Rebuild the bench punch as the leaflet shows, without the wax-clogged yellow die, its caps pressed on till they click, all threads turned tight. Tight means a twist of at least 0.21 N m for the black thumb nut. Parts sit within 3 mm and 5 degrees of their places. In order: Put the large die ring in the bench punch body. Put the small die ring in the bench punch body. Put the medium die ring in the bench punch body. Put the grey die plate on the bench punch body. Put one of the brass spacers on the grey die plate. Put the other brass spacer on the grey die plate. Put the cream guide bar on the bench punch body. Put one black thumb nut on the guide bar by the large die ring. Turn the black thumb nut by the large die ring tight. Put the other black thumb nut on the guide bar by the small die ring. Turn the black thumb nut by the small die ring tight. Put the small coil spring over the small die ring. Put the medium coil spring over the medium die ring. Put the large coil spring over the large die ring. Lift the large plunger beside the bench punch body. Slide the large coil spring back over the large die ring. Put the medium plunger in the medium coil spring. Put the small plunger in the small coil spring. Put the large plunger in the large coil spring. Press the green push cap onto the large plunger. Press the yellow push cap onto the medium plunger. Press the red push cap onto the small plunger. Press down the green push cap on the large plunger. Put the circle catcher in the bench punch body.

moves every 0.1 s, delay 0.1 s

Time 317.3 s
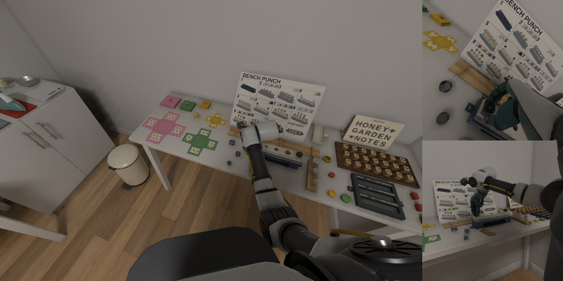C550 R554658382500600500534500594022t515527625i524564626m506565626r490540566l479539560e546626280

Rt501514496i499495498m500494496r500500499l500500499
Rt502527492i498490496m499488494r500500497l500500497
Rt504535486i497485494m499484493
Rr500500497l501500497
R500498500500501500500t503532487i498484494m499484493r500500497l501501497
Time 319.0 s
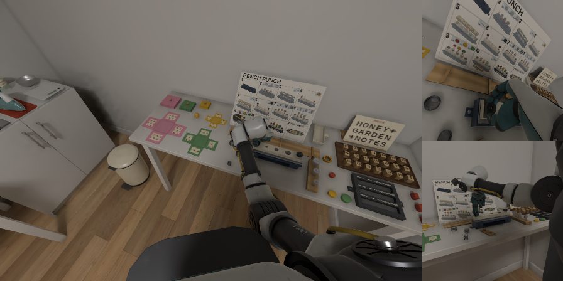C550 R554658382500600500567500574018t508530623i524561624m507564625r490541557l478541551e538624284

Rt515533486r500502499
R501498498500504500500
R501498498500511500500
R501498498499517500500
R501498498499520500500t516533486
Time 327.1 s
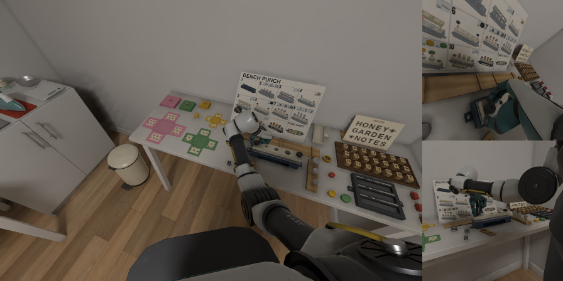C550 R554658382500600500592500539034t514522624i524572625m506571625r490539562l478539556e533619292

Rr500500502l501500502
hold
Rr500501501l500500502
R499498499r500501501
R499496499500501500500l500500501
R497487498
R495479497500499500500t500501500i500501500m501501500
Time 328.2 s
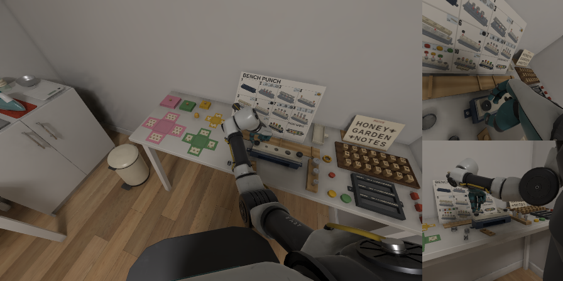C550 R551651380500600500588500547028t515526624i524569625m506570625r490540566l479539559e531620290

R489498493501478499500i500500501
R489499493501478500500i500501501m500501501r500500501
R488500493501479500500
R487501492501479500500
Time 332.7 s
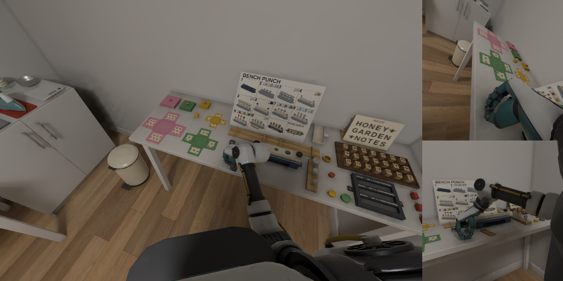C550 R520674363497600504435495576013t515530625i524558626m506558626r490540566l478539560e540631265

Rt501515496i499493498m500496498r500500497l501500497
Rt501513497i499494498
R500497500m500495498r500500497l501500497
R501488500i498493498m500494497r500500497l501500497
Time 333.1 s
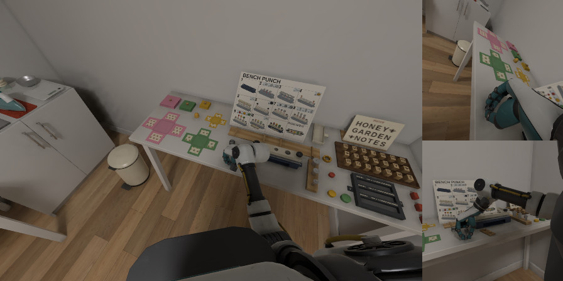C550 R520674362497600504435495576010t515532624i525557626m506558626r490540564l479539558e540631265

R504477501500501500500r500500497
R511472503500506500500
R518473506500513500500t502512497m499495498r500500497l500500498
R524478508500518500500
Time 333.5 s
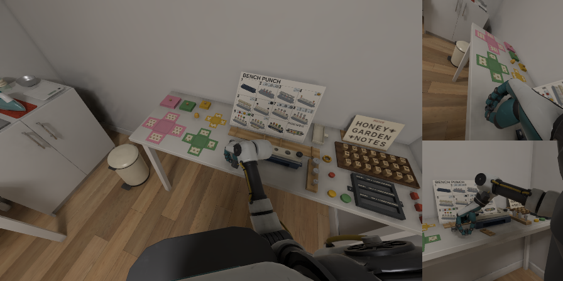C550 R522668363497600504437495578011t515532625i524557626m507558625r490540561l479539555e542631266

R528480509500521500500
R531482509500522500500r500501498l500501498
R532483510500522500500
R532483510500521500500
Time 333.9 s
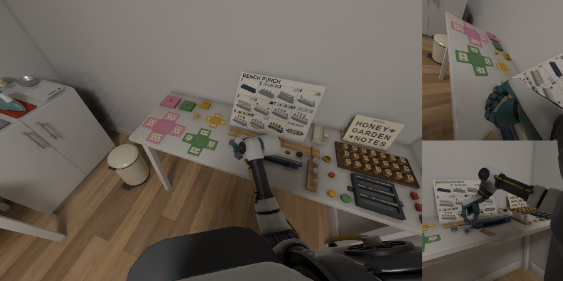C550 R532660367498600504459495591010t515532625i524557626m506558625r491540558l479539553e546631266

R531483511500521500500r499501499l500501499
R531483510500522499500
R531483510500522499500
R532483510500522499500r500502499l500501500
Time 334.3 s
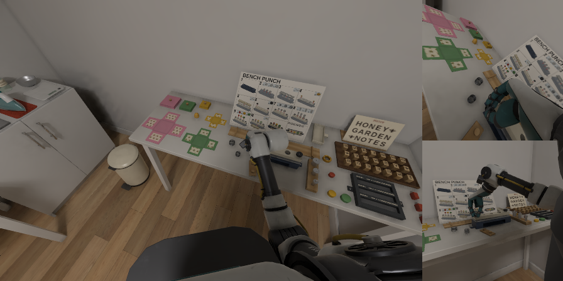C550 R544655371499600504485495599010t515532625i524557626m506558625r490541557l478541551e551630269

R532483510500522500500t502513496i498493497
R529486509500522500500
R527490508500521499500
R524500508500518499500
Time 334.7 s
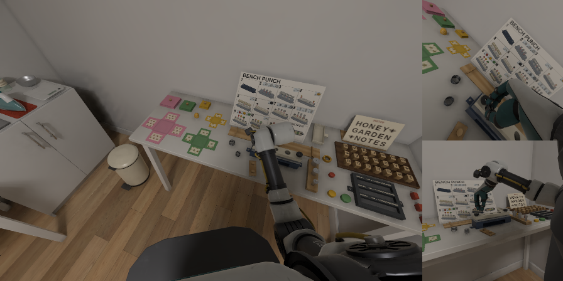C550 R556649375500600505514496599010t515532625i524557626m506558625r490543556l478542551e555628273

R522508507500514499500t502513496i498492497m500494497
R515516504500508500500
R507518501t502514496
R501515499i499491497
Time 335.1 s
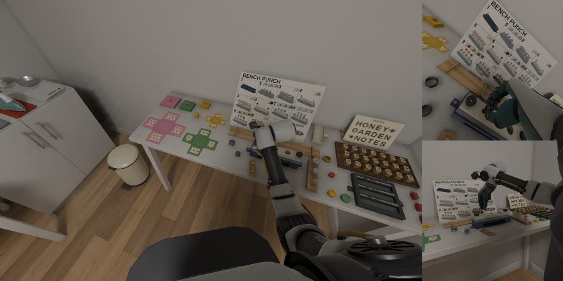C550 R565651378501600504533496594010t516532625i523557626m506558625r490543556l478542551e557627276

R499508499t501515495
R498501500501500499500
hold
hold
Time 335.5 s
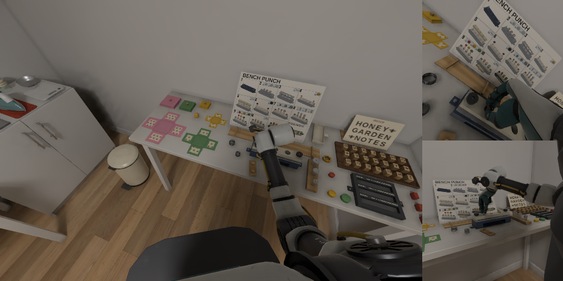C550 R565656378501600504533495594010t515532625i525557626m506558625r490543556l478542551e557627275

hold
R500500499
R501501499
R500502499
R500502500
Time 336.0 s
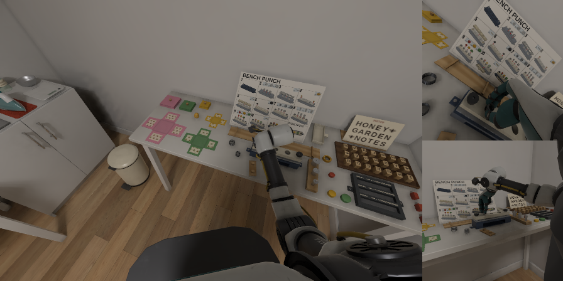C550 R565657378502600505533495594010t515532624i525557626m506558625r490543556l478542551e557627274

hold
R499500499t501511497i498493498m500495499
R499499499t501504499i499498499m500498499
Rt500499500i500501500m500501500
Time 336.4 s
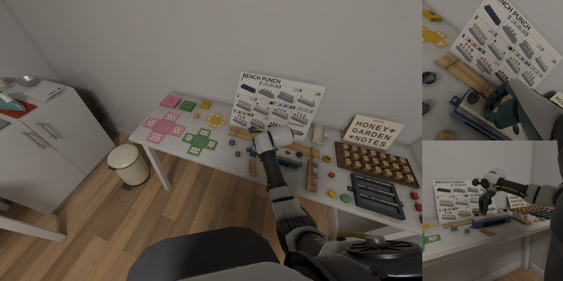C550 R565658378502600505533495594010t515532624i525557626m506558625r490543556l478542551e557627274

Rt500497500i500503500m500503500
Rt500495500i500505500m500505500
Rt500494499i500510499m500508499r500498504l500498504
R499497499t500497500i500507500m500506500r500499503l500499503
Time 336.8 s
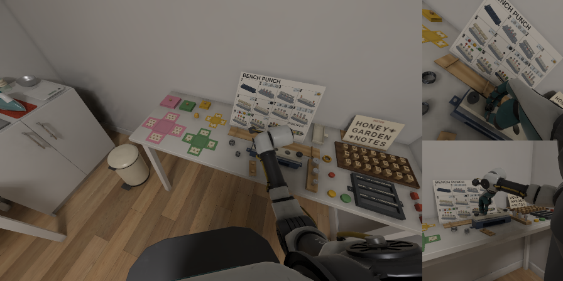C550 R565658378502600505533495594017t515529625i524560626m506561625r490543556l478542551e557627274

R498489499t499500500i499504500m500503500r500498507l501498506
R494481499t500496500i499506500m500506500
R480478499500495500500t500495500m500506500r500500504l501499504
R465484498499490500500r500500502
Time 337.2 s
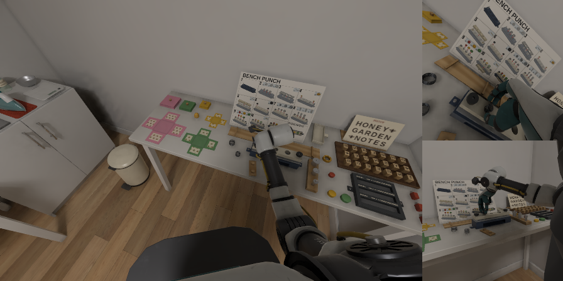C550 R565655378502600505533495594027t515526624i524568626m506568625r490540563l479539557e556627275

R451493497499485500500r500500502l500500502
R445500497499483500500
R444507497499482500500
R449512497500483500500
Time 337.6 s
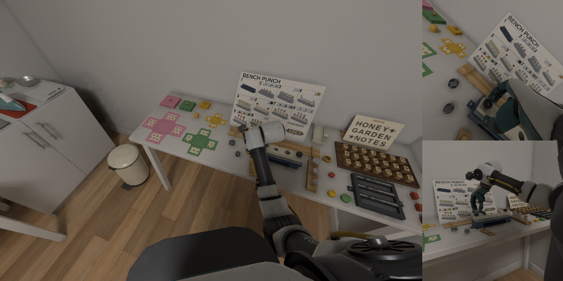C550 R549652377501600504518496598036t515521624i523573625m506573625r490541565l479539559e546628275

R460521497500487500500
R472527497500493501500
R485526498500497501500
R493520499
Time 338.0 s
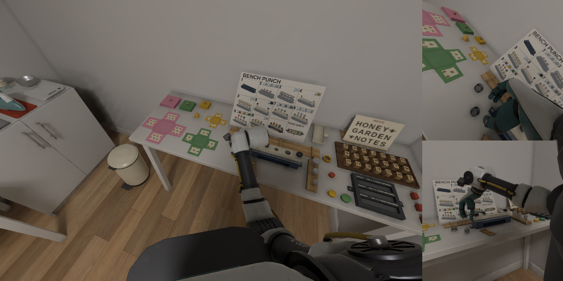C550 R534659376501600504500496600036t515521624i523573625m506573625r490541566l479539560e535629273

R498511499
R499505499
hold
hold
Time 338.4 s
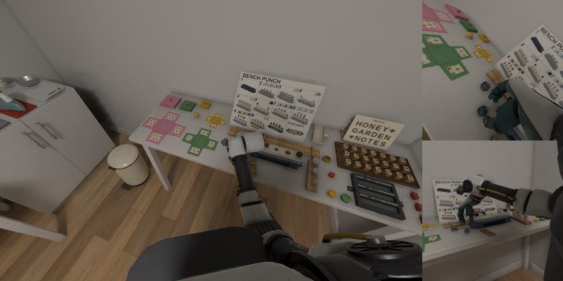C550 R532665376500600504499496600036t515521624i523573625m506573625r490541566l479539560e534629272

hold
R500507500
R500517500
R500523500
R500520500t500505500i500495500m500495500
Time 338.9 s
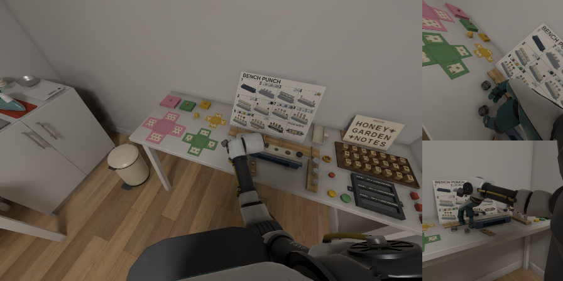C550 R532668376500600503499497600036t515521624i523573625m506573625r490541566l479539560e535629271

R499512499
R499505499t500505500i500495500m500495500
Rt500504500i500495500m500495500
Rt500504500i500495500m500495500
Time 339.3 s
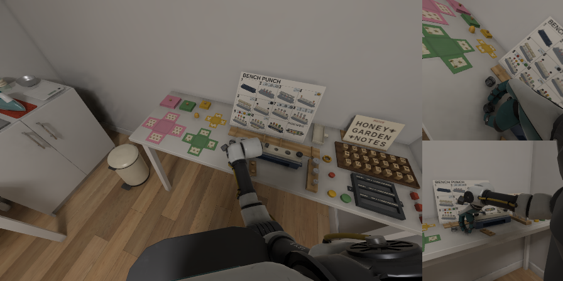C550 R532674376500600504499496600027t515526624i523568625m506568625r490541566l479539560e535629271

Rt500504500i500495500m500495500
Rt500504500i500495500m500495500
Rt500501500i500499500m500499500
Rt500506498i500497499m500498499l500500499
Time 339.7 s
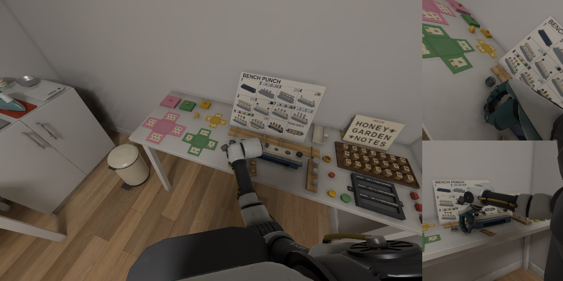C550 R532674376500600504499496600019t515528625i524563626m506563626r490541566l479539560e535629271

Rt501512496i499495498m500496497r500500497l501500497
Rt501515495i499493497m500494497
Ri499493498r500500497l501501497
R500496499m499493498r500500497l501500497
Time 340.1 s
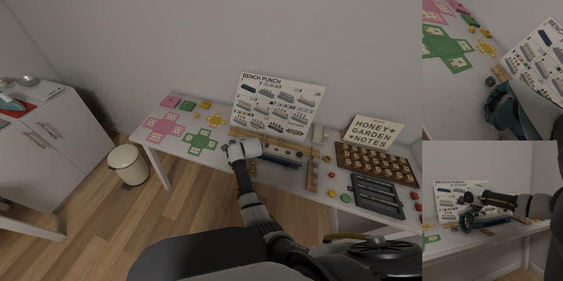C550 R532674376500600504499496600017t515530624i524562625m507562625r490541563l479539557e535629271

R500488498t502513497l500500498
R503478496i498492498r500500497l500500498
R513468489500503500500
R526464482500507500500r500501497l500501498
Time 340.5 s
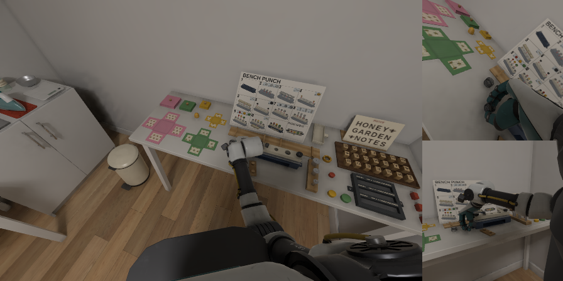C550 R533671376500600504500496600017t515530624i524562625m506562625r490540560l479539554e535630271

R539467475500510500500
R545472474500511500500
R550475480500511499500t501514496r499501498l500501499
R552476490500512500500
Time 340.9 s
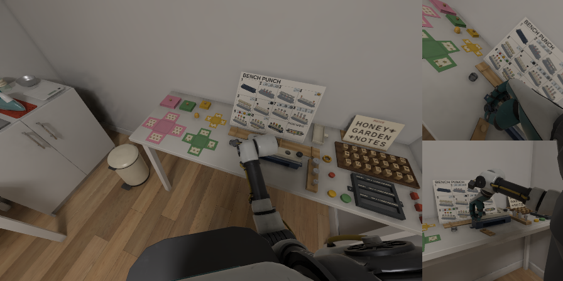C550 R546659368500600504510496599017t515530624i523562626m506562625r490541558l479540553e545631265

R553476504499512500500
R552479514499512500500
R547490520499511499500
R540503519500509499500
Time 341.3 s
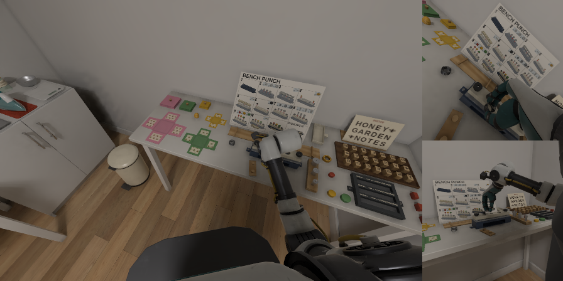C550 R565651369500600504525496597017t515530624i523562626m506562625r490542556l478541552e563628267

R524513512500506500500
R511515505
R502511500
R499506499
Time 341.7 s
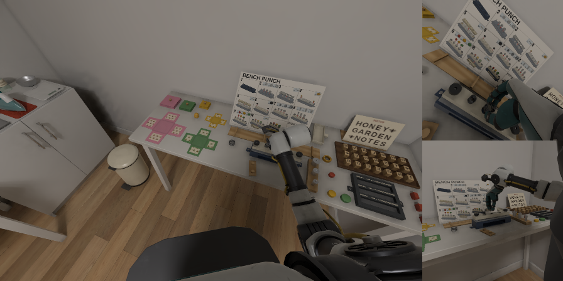C550 R576654374500600503534497594017t515530624i523562626m506562625r490542556l478541552e569625271

hold
hold
hold
R500500499
R500502499
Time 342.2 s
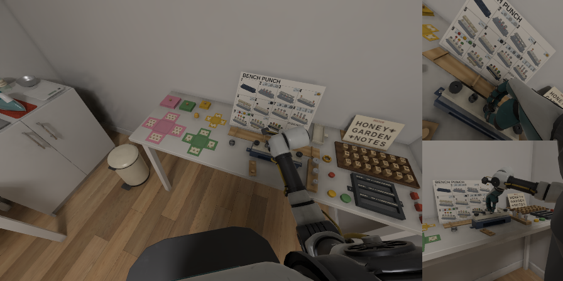C550 R576656374501600503534497594017t515530624i523562626m506562625r490542556l478541552e569625270

R500503499
R499502499
R499501499
Rt501511497i499494498m500496498r500501499l500501499
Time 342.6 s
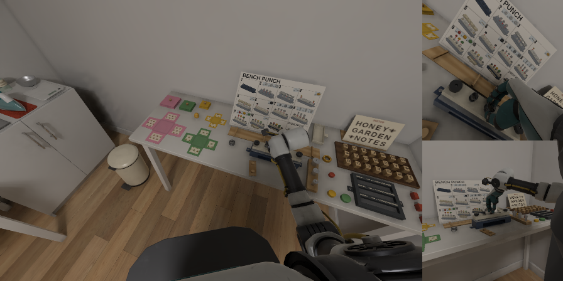C550 R577657374501600503534496594017t515530624i523562626m506562625r490542556l478541552e569625270

Rt500504499i500498499m500499499r500501500l500501500
Rt500499500i500501500m500501500r500499500l500500501
Rt500497500i500503500m500503500r500499500l500499501
Rt500495500i500505500m500505500
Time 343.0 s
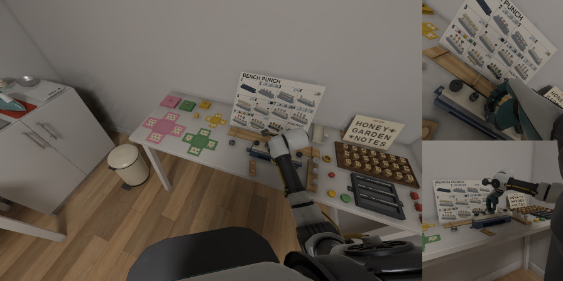C550 R577658374501600503534496594019t515529624i524563626m506563625r490542556l478542552e569625270

Rt500494500i500507500m500507500r500500503l500500502
R499497500t500497500i500505500m500505500r500499504l501498505
R497488500i500502500r500499508l501499504
R492479502t500496500i500505500m501505500l500500503
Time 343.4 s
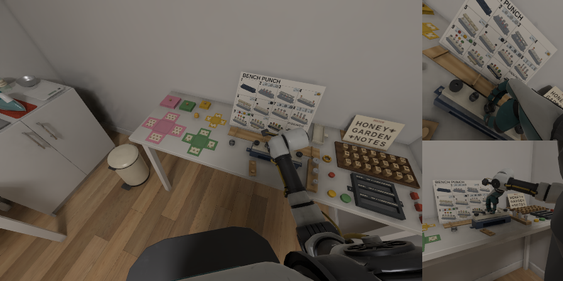C550 R577658374501600503534497594031t514523624i524570626m506569625r490541559l478541554e569625270

R477477510t501494500i500506500m501506500l501500502
R459484517r500500502l500500502
R446493523m500502500
R441501524t500499500r500500501l500500501
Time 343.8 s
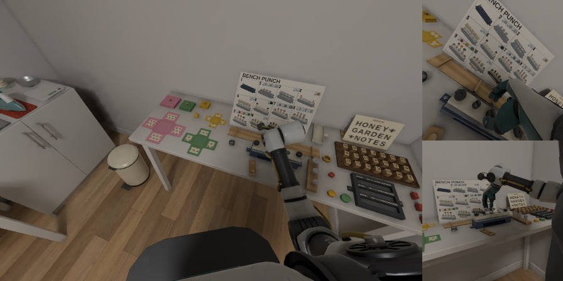C550 R569651377501600504534496594042t515519624i524575626m507575625r490540565l478540558e561626275

R441505525
R442506524
R443505524
R443506523l501499501
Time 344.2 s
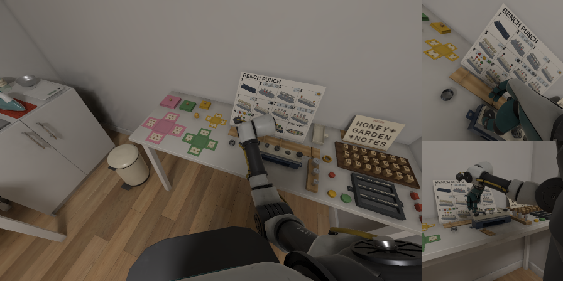C550 R548653386501600503534497594043t515518624i524576626m506576625r490540566l478540559e540624283

R449514521
R457522517
R473525510
R488521503
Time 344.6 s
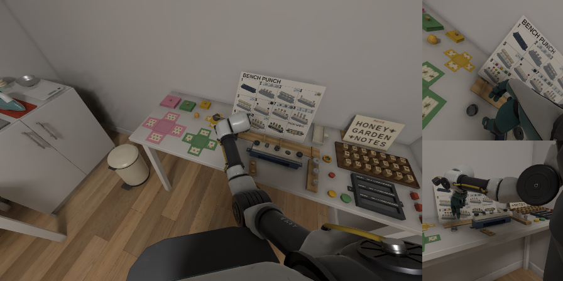C550 R529658394501600503534497594043t515517624i524576626m506576625r490540566l479539560e526619290

R498513500
R500507498
R500502499500500500500
hold
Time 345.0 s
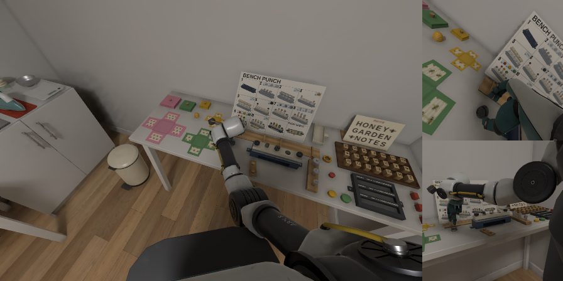C550 R526665395501600503534497594043t515517624i524576626m506576625r490540566l479539560e524618291

R499498499
hold
hold
hold
R500508499
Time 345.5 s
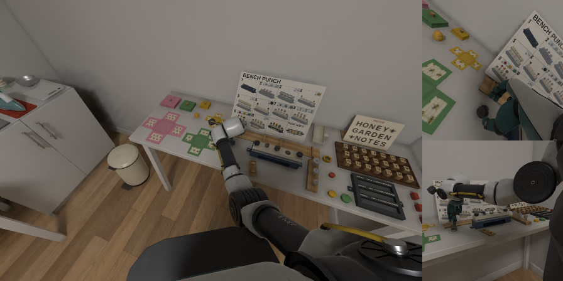C550 R526665395501600503534497594043t515517624i524576626m506576625r490540566l479539560e524618291

R500517499
R500523498
R500520499t500505500i500494500m500495500
R500512499
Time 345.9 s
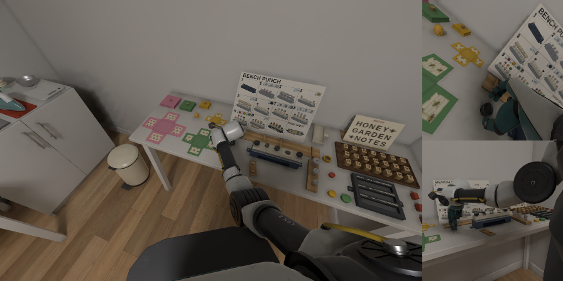C550 R526672395501600503534497594043t515518624i524576626m506575625r490540566l479539560e525618291

R500504499t500505500i500494500m500495500
Rt500504500i500494500m500495500
Rt500504500i500494500m500495500
Rt500504500i500494500m500495500
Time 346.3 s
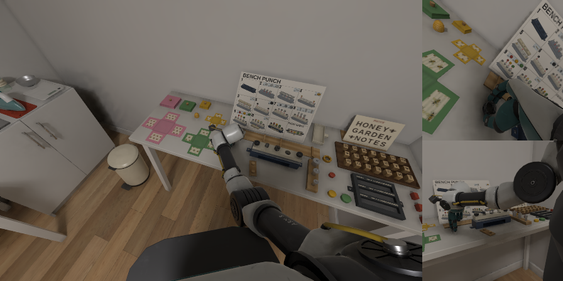C550 R526674395501600503534497594029t515524624i524567626m506568625r490540566l479539560e525618291

Rt500504500i500494500m500495500
Rt500499500i500499500m500498500
Rt500506499i499497499m500498499
Rt501513497i499495498m500497498r500500497l500500498
Rt501517496i499492498m500495498l501500497
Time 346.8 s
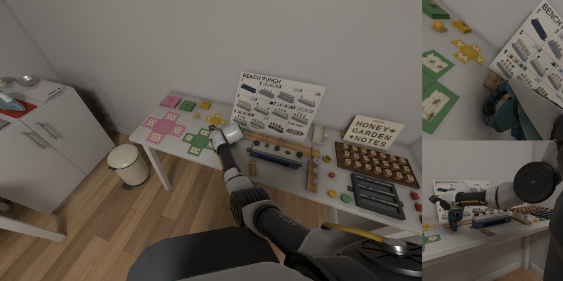C550 R526674395501600503534497594026t515523625i524564626m506565625r490540566l479539560e525618291

Rr500500497
R499496499i499491497m499493497r500500497l501501497
R499487499r500500497
R500475499t502515496r500500497l500500498
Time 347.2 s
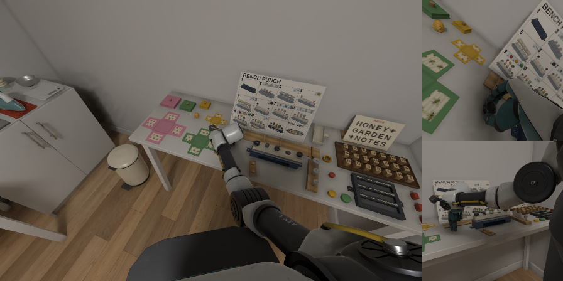C550 R526674395501600503534497594024t515526624i524564626m506565625r490540562l479539556e525618291

R506460497m500494498r500500497l500500498
R514451493
R528451487r500501497l500501498
R540460482
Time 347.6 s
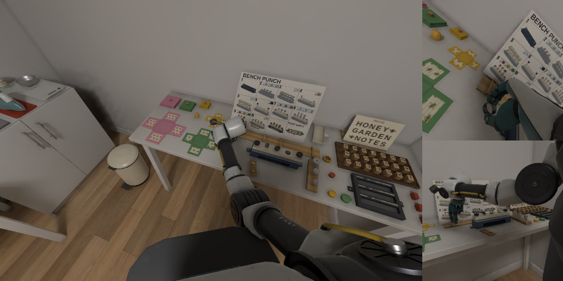C550 R528662394501600503534497594023t515526624i525564625m506564625r490540559l479540553e526619289

R550474478
R554483476r500501499l500501499
R556490475
R556491475
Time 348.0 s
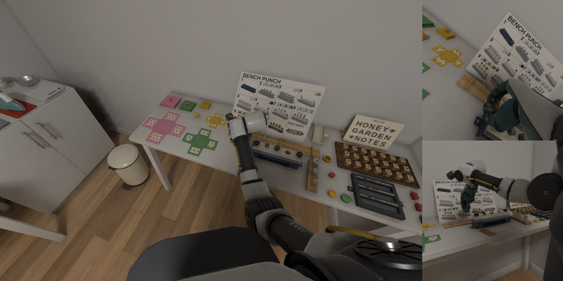C550 R546651387501600503534497594023t515526624i525564625m506564625r490541557l478541552e538624285

R556491475t503515496r499501499
R557490475
R557491475
R555493476
